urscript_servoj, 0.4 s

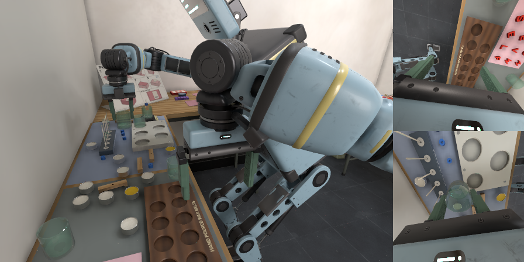R joints 137 35 -91 100 -79 94 -25, 522 -156 134, 0 0 -100, -100 0 0, 55. L joints 146 87 -86 131 -72 108 -43, 344 389 164, 0 0 -100, 100 -1 0, 110. Torso joints 294. Base. Camera 467 688 408, -25 -88 -40, -96 28 -2
servoj([2.3920, 0.6173, -1.5888, 1.7404, -1.3746, 1.6467, -0.4434]) # right
rq_move(127) # right
servoj([2.5487, 1.5159, -1.5086, 2.2882, -1.2501, 1.8842, -0.7547]) # left
rq_move(0) # left
set_torso([0.294])
set_base([0.000, 0.000, 0.0000])

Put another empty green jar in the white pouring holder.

servoj([2.3684, 0.8791, -1.6143, 1.9994, -1.4060, 1.6265, -0.4505]) # right
rq_move(154) # right
servoj([2.5461, 1.5167, -1.5109, 2.2888, -1.2535, 1.8823, -0.7560]) # left
set_torso([0.295])
